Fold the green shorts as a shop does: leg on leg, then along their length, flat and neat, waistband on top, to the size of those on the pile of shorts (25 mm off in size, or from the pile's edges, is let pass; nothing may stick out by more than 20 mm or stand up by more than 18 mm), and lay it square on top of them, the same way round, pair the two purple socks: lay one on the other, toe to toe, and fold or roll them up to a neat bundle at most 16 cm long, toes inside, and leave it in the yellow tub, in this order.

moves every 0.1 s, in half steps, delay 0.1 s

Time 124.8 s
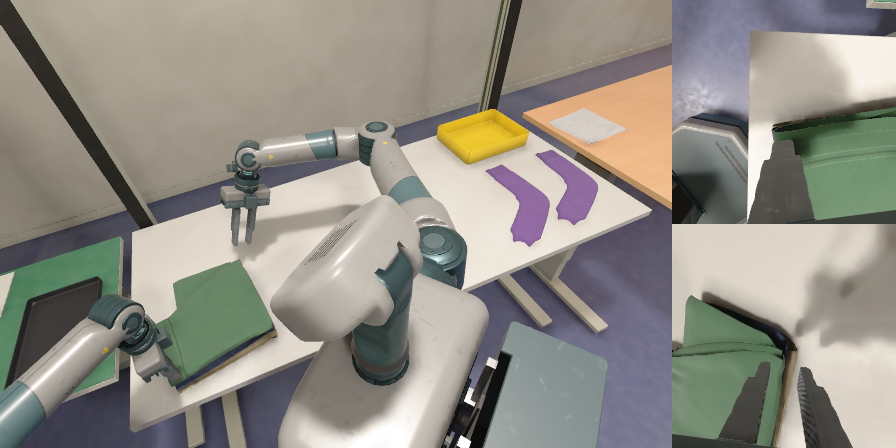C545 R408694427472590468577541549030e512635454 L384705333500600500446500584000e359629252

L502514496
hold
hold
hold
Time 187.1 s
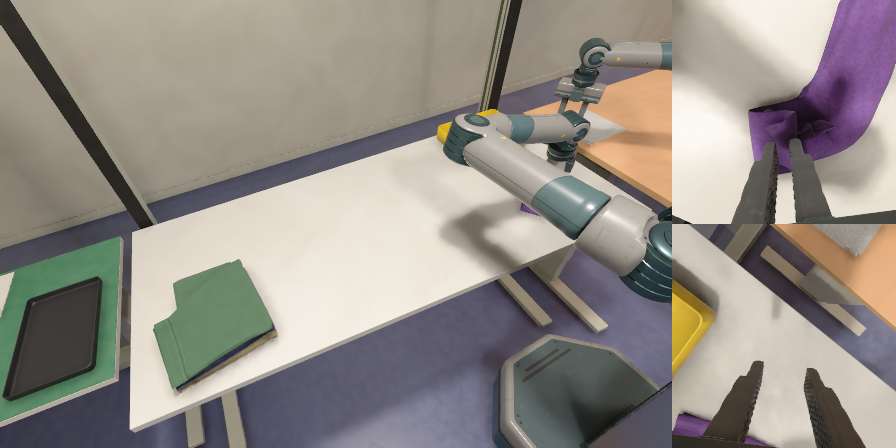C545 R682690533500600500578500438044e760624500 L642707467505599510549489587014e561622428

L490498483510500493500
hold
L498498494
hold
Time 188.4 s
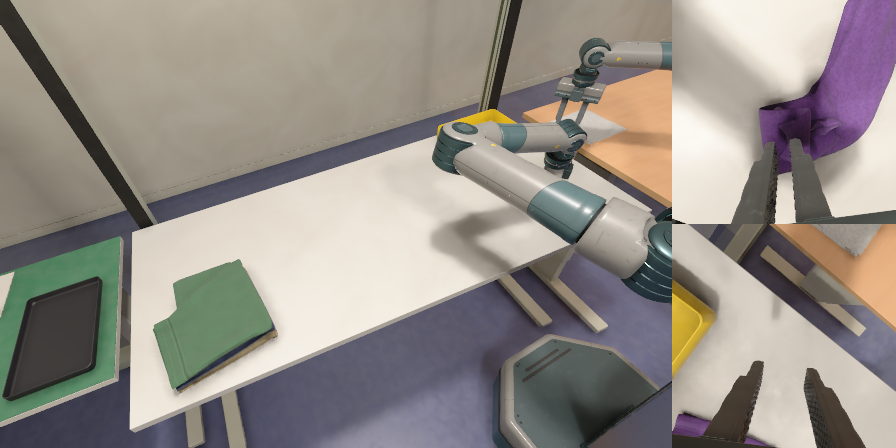C545 R682690533500600500578500438044e760624500 L641708464509598515548483586014e557623425

L500530500
L500534500498500501500
L499534498
L499530498
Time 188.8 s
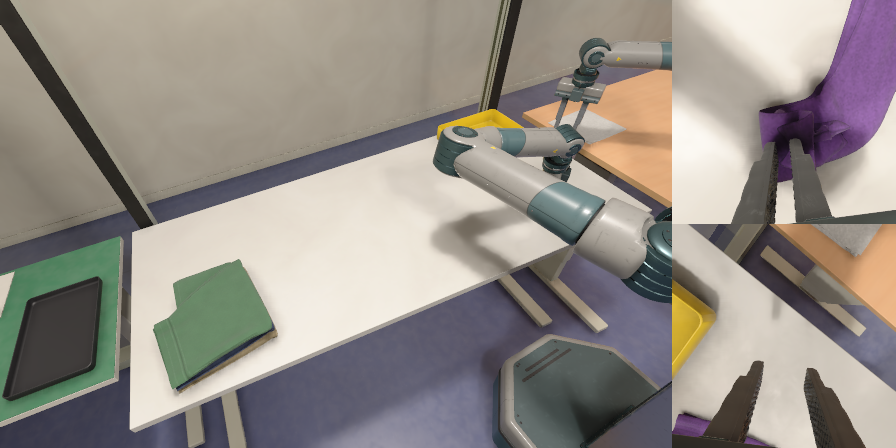C545 R682690533500600500578500438044e760624500 L641713464508599514548484586014e558627426

L500524497e505514504
L500516497
hold
hold
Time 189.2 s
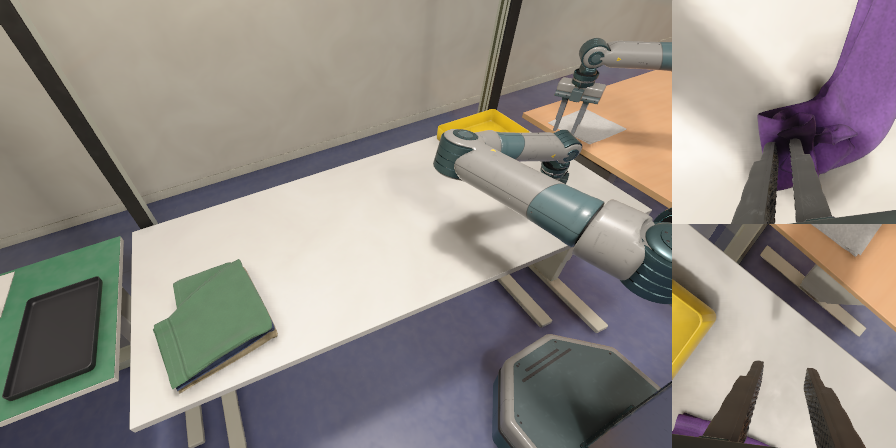C545 R682690533500600500578500438044e760624499 L641716465508599514548484586014e558629427

hold
hold
L500502500497500502532
L502500503494500505500
L504500505491500504500
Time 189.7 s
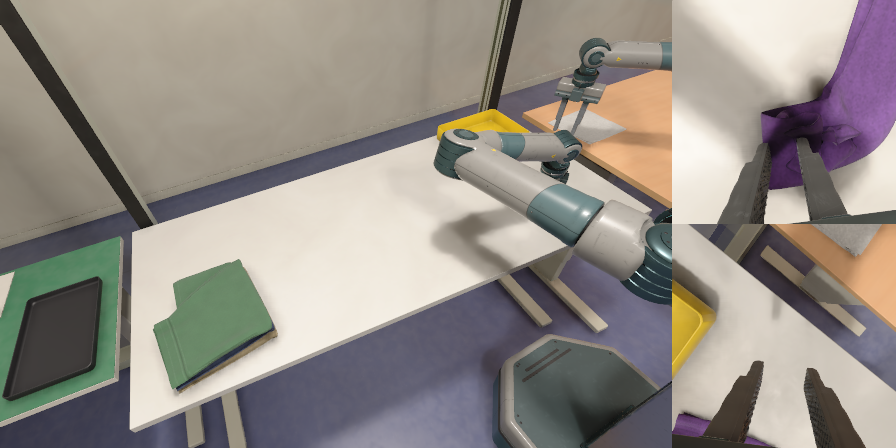C545 R682690533500600500578500438044e760624500 L641717465507599513549486586046e559628427

L505498506491500504500
hold
hold
hold
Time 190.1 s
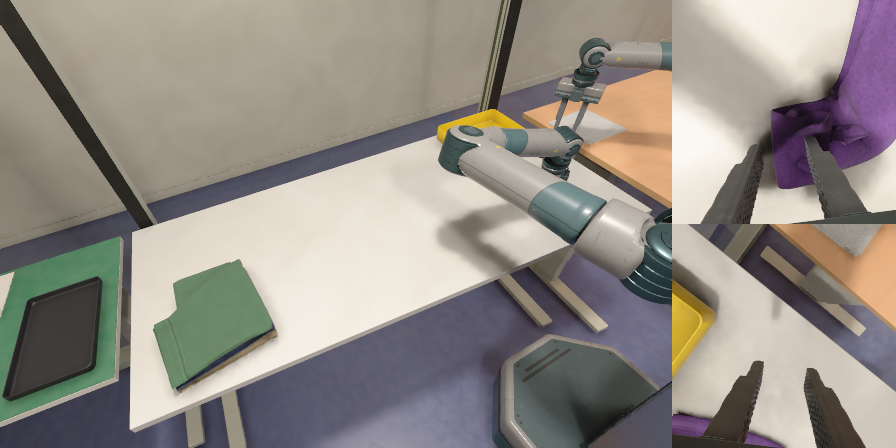C545 R682690533500600500578500438044e760624500 L642716466505599509549490587046e562628429

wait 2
L499490498502500499500
L500480500506500498500
L500470500509500496500
L500468500509500496500
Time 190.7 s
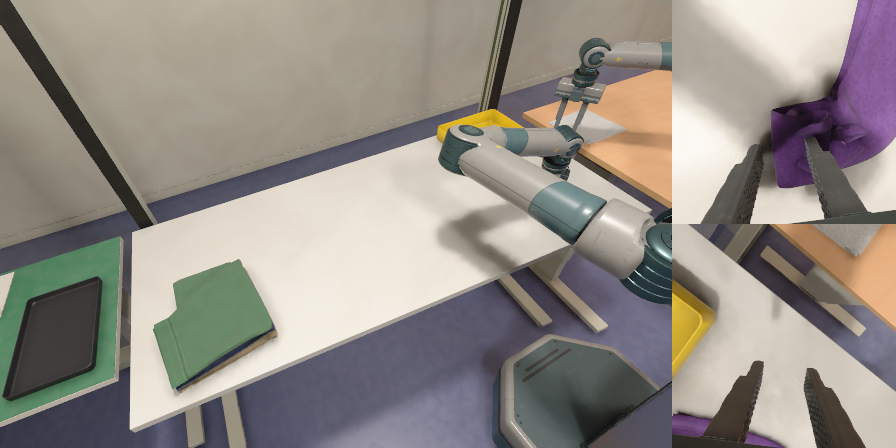C545 R682690533500600500578500438044e760624500 L642715466506599510549488587046e561627428

L500476500
L502486499503500498500
hold
hold
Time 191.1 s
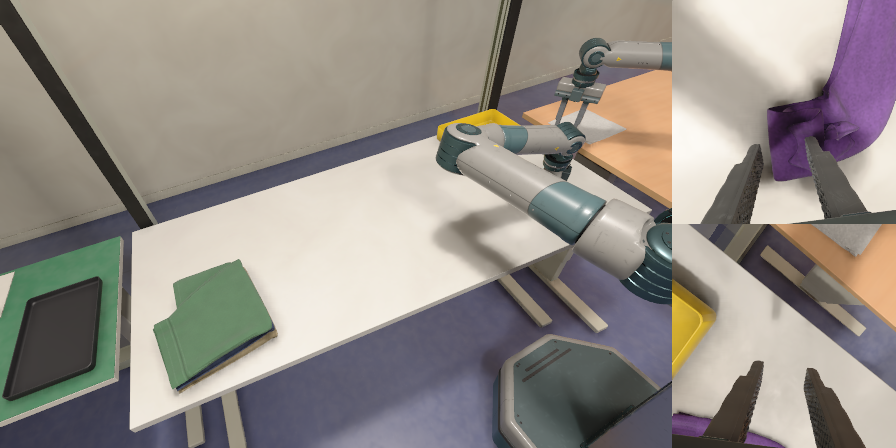C545 R682690533500600500578500438044e760624499 L642711466507599513549485586046e560625427

hold
L498498497500500500467
hold
hold
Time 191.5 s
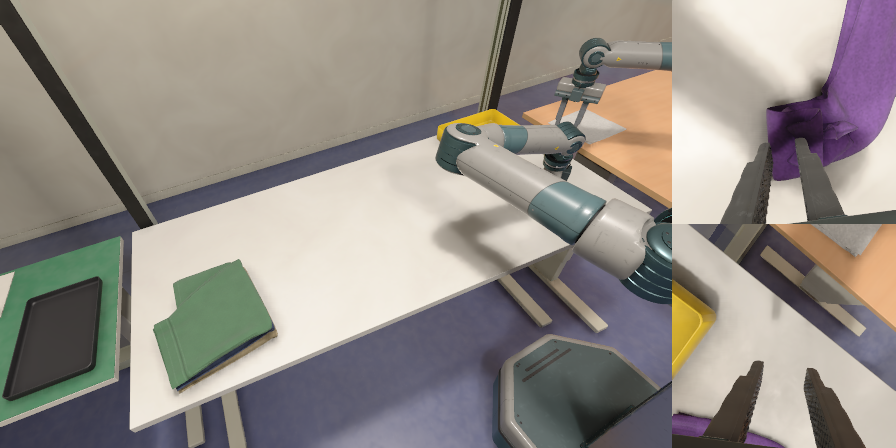C545 R682690533500600500578500438044e760624500 L642711466508599513548485586013e559625427

L500498497
L502498499
L505498504503500498500
L507498510506500498500
L510500513509500496500
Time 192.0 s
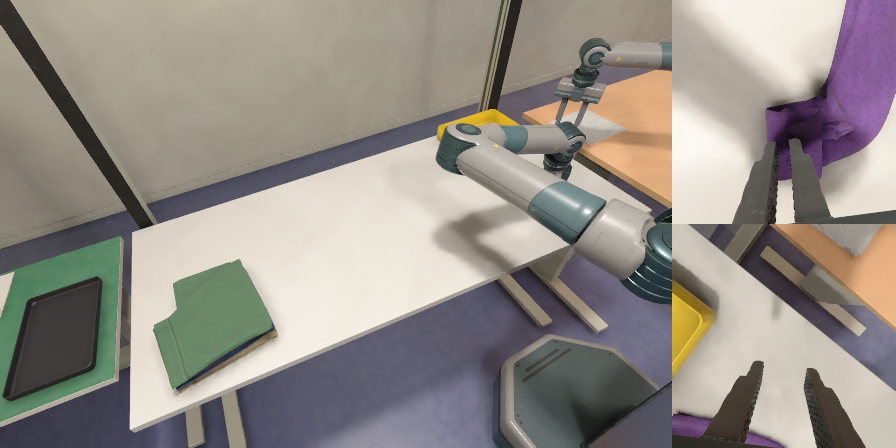C545 R682690533500600500578500438044e760624500 L642711467508599514548483586013e559626427

L511500514511500494500
L508506511
L505512506506500495500
L501520502503500498500
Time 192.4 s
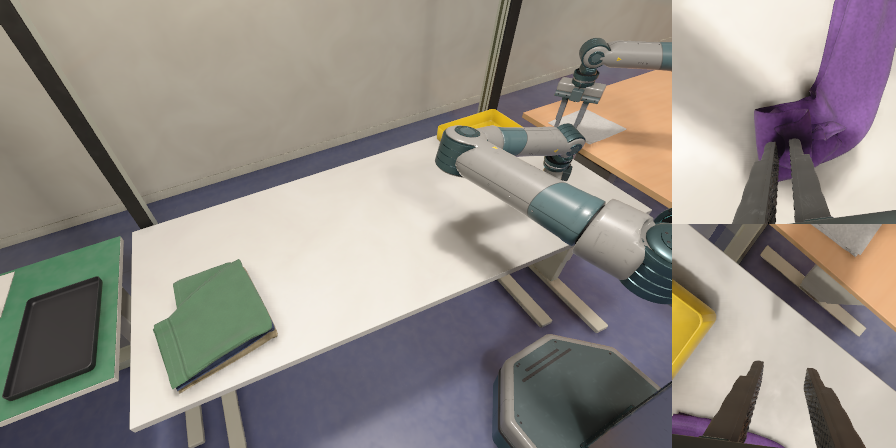C545 R682690533500600500578500438044e760624500 L644712469510598518548479585013e559627427

L499524498
L499522498
L499516498
hold
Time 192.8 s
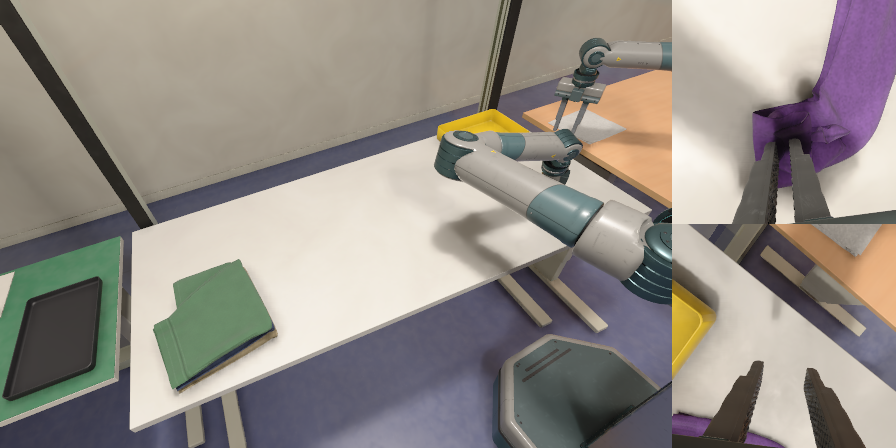C545 R682690533500600500578500438044e760624500 L644716469511597519548478585013e559630427

L500504497
hold
hold
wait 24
L499502498494500505521
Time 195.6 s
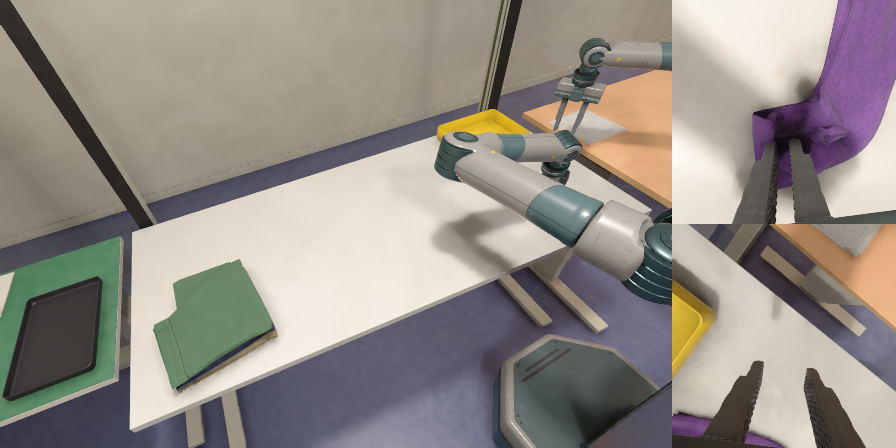C545 R682690533500600500578500438044e760624500 L644716469511597520548477585013e559631427

L499502498486500508500
L500502497486500508500
L499504496489500506500
hold
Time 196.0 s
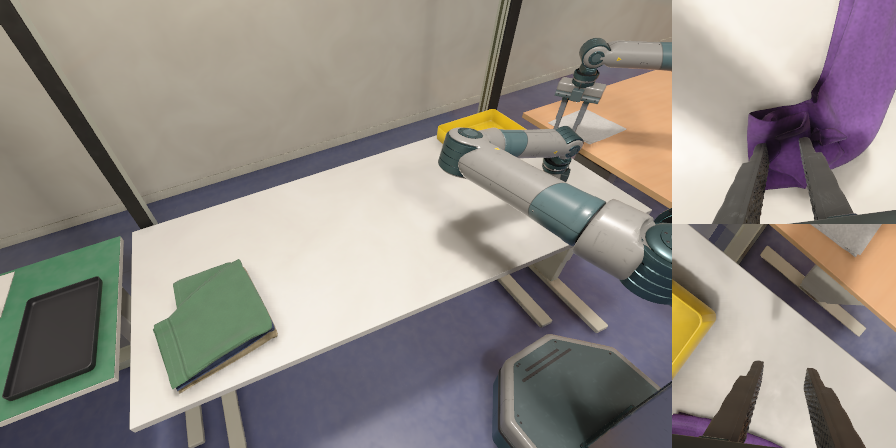C545 R682690533500600500578500438044e760624500 L644716470508599513548484586034e562629429

R498496497
hold
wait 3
L499492496502500499500
L498480494503500498500
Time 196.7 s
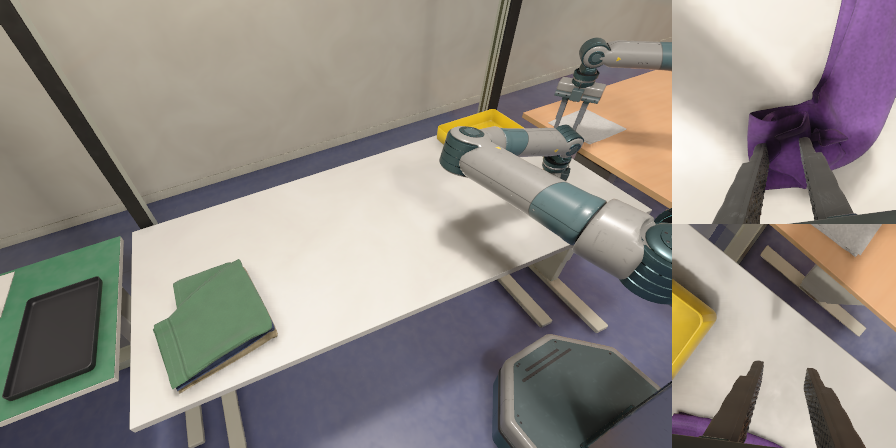C545 R682690533500600500578500438044e760624500 L644716470507599513548485586034e562629429

L497470492509500496500
L493464488512500493500
L490464480518500491500e458488467
L485468474522500489500e448492457
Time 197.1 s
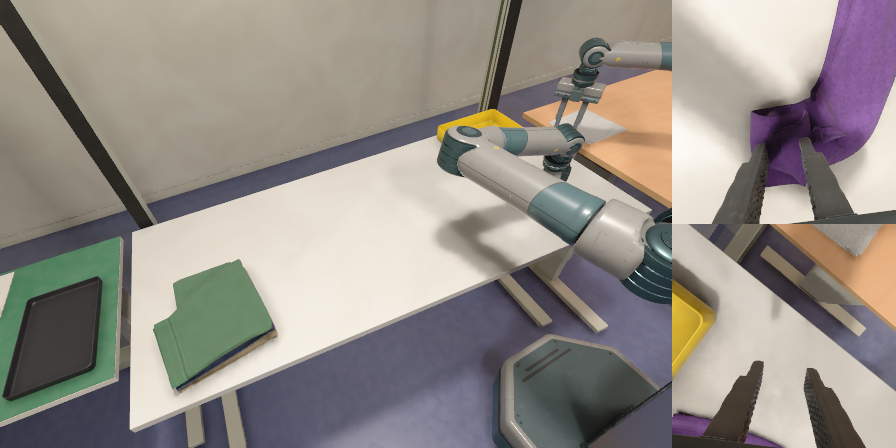C545 R682690533500600500578500438044e760624500 L643713469509598516548481586034e560628428

L482476469522500489500
L482482469519500488500
L486490475
L494494485506500495500
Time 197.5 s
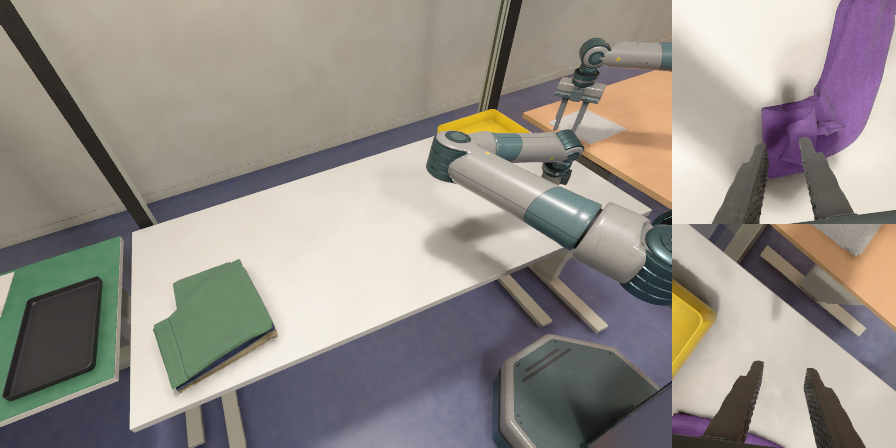C545 R682690533500600500578500438044e760625499 L641709465515595527547469583034e552627421

L497498492
hold
hold
hold
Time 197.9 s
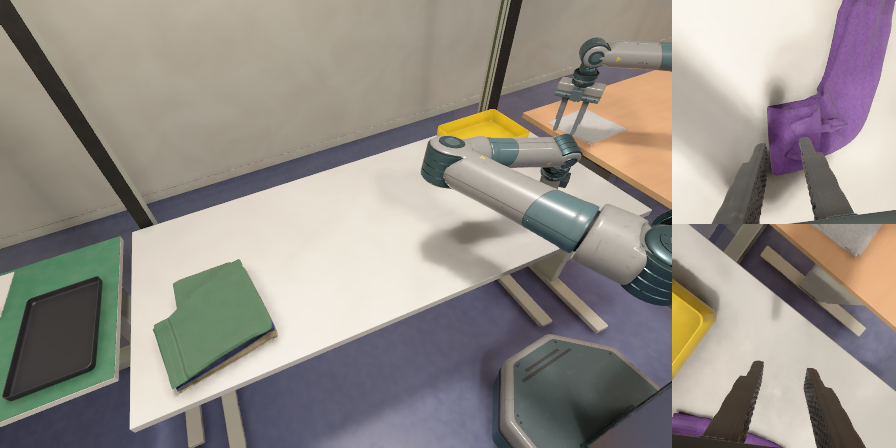C545 R682690533500600500578500438044e760625499 L640708463517594530546466582034e549628419

hold
Re497494502 L500504500498502501503
L501508502495502504500
L501516504491504504500
L502524503488506507500
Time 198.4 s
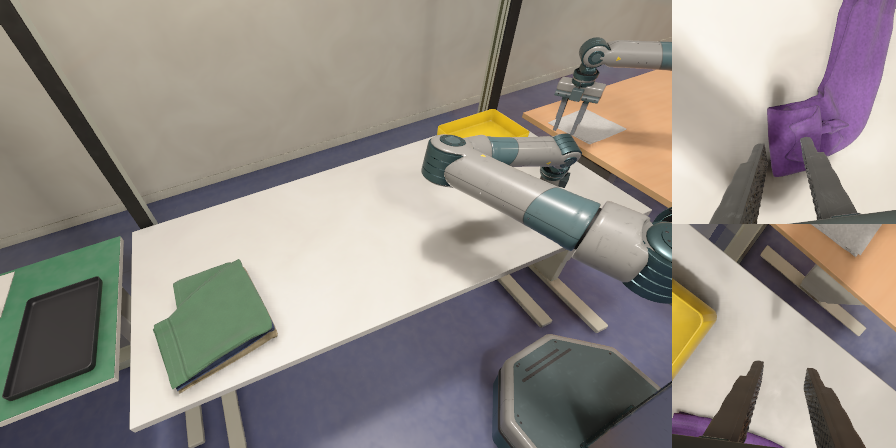C545 R682690533500600500578500438044e760624500 L640709464516595528547467582037e550627419

L501526504488506507500
L501528502488504507500
L500528500490502507500
L500530497492500506500
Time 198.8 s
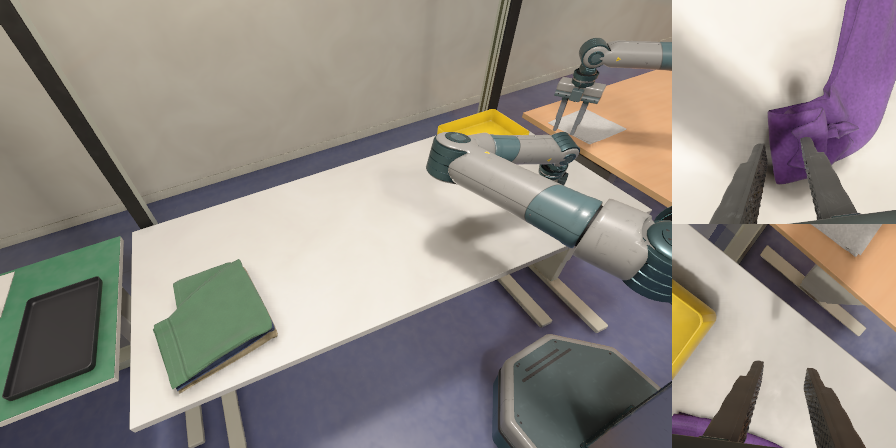C545 R682690533500600500578500438044e760624500 L640713465513597521550475583037e553627422

L499526498
L499520498497500502500
L499512498
hold
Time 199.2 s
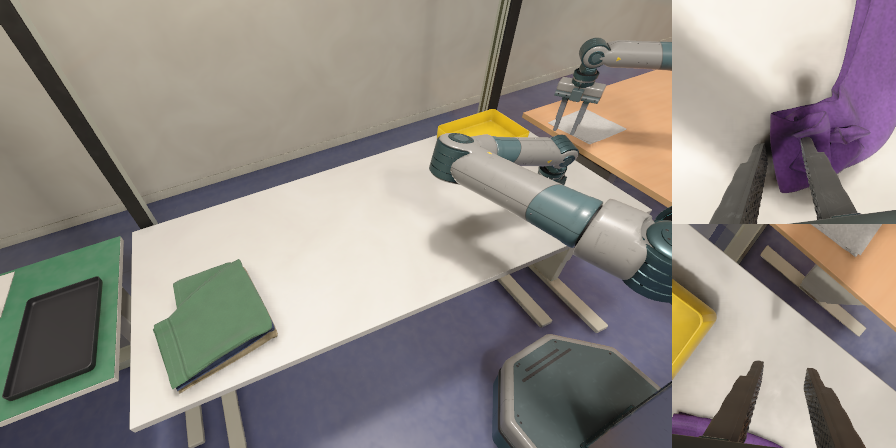C545 R682690533500600500578500438044e760624500 L640717465511598518551479583037e556630424

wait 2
L503504500505500496494
L504504505511500492500
L506504508519500488500
L506502508520500487494
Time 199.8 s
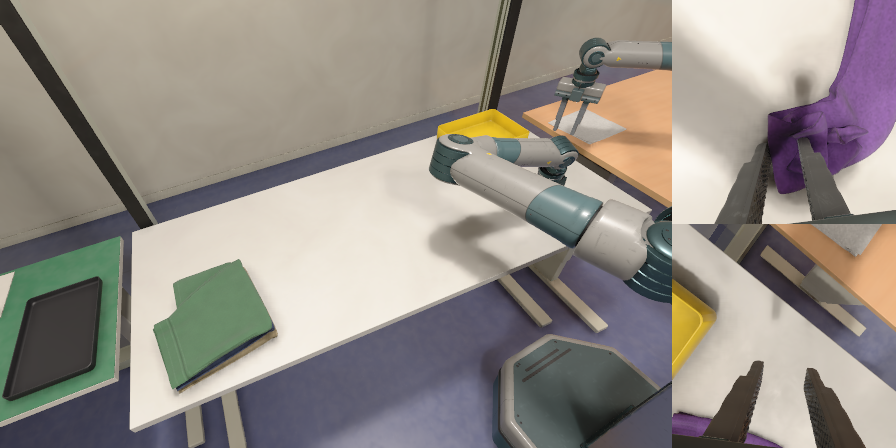C545 R682690533500600500578500438044e760624500 L640717465512597520551476583031e555630424

L508504511522500486500
L508502511522500486494
hold
L505504506510500493494
